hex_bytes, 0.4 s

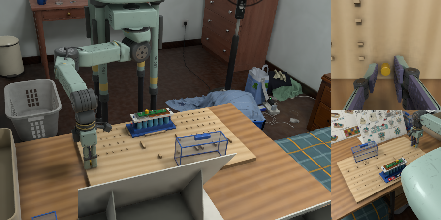R -234 795 926, 0 100 0, 39 0 -92, 26. Base. Camera 833, 2 53 85, 100 -4 0

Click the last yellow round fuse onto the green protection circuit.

800800800800800800FF9800800800
